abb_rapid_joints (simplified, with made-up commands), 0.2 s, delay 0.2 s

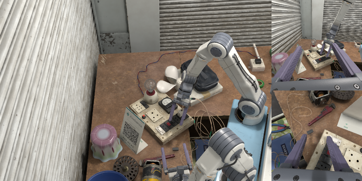R joints 11 29 131 64 40 34, 622 -108 172, 10 57 -82, 98 -20 -2, 52. L joints 54 16 139 62 98 29, 550 195 403, 44 -90 -7, -89 -44 12, 80. Torso joints 655. Camera 361 921 1635, 28 -60 -75, -94 -35 -7
T_ROB_R: MoveAbsJ [10.9,29.4,130.9,63.6,40.2,33.7], v10, fine, tool0;
T_ROB_R: g_MoveTo 52.0;
T_ROB_L: MoveAbsJ [54.4,16.1,139.1,62.5,97.7,28.9], v10, fine, tool0;
T_ROB_L: g_MoveTo 80.0;
Set_torso [655.5];

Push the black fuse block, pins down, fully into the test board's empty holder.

T_ROB_R: MoveAbsJ [0.8,39.8,124.7,57.0,34.1,28.2], v300, fine, tool0;
